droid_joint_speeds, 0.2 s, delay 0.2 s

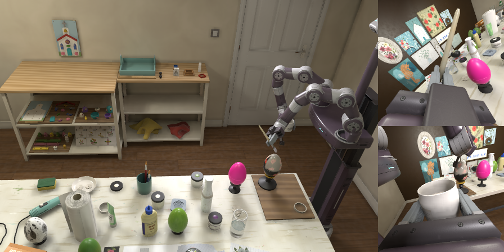R joints 27 65 24 116 -106 -81 156, 297 -73 197, 16 99 -3, 99 -16 1, 73. L joints -22 31 49 80 78 -85 -63, 533 229 313, 57 82 -1, 60 -42 -68, 11. Torso joints 904. Base. Camera 1141 1534 1407, -9 -80 -59, -100 8 5

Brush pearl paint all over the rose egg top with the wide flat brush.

[-0.01, 0.00, 0.00, 0.00, 0.00, 0.00, 0.01, 0.33, -0.18, -0.85, 0.43, 0.91, -1.24, 0.29, 0.79, 1.00, 0.000, 0.000, 0.000, 0.00]
